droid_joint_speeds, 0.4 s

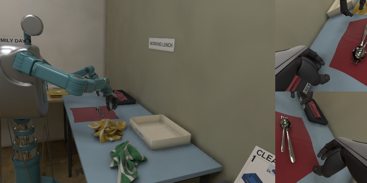R joints 75 40 -84 93 59 -48 24, 553 -135 72, 0 0 -100, 81 58 0, 28, tips 15 26 124, 21 68 125, 4 70 125. L joints 43 26 -32 98 38 -78 7, 552 163 91, 0 0 -100, -89 46 0, 30, tips 15 -25 124, 21 -69 125, 4 -70 125. Torso joints 345. Base. Camera 165 -1489 551, 38 89 -24, 92 -38 5

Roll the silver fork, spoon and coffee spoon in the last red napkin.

[-0.01, -0.12, -0.02, -0.31, 0.31, 0.15, -0.52, 0.69, 0.000, -0.005, 0.003, 0.000, 0.005, 0.002, 0.000, 0.001, 0.002, 0.10, -0.13, -0.12, -0.37, 0.19, 0.21, -0.45, 0.69, 0.000, 0.000, 0.000, 0.000, 0.000, 0.000, 0.000, 0.000, 0.000, 0.000, 0.000, 0.000, 0.000]
